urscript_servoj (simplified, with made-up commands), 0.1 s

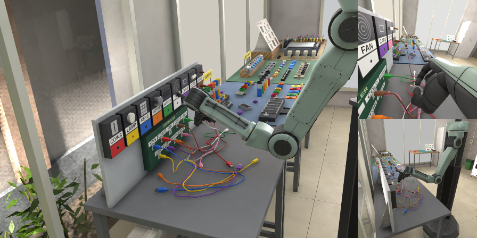R joints 42 19 101 -55 -104 100, 350 -502 995, 8 -49 -87, -91 -40 14, 0, tips 22 41 130, 27 67 132, 8 54 76, -14 52 67. Torso joints 693. Base. Camera 825 768 1550, -26 -89 -36, -95 31 -8
servoj([0.7408, 0.3261, 1.7544, -0.9526, -1.8118, 1.7492])
rq_move(255)
set_thumb([0.022, 0.041, 0.130])
set_index([0.027, 0.067, 0.132])
set_middle([0.008, 0.054, 0.076])
set_ring([-0.014, 0.052, 0.067])
set_torso([0.693])
set_base([0.000, 0.000, 0.0000])

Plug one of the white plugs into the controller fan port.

servoj([0.8229, 0.3200, 1.7624, -0.9594, -1.8800, 1.8149])
set_thumb([0.026, 0.065, 0.115])
set_index([0.030, 0.045, 0.117])
set_base([0.000, 0.000, -0.0002])
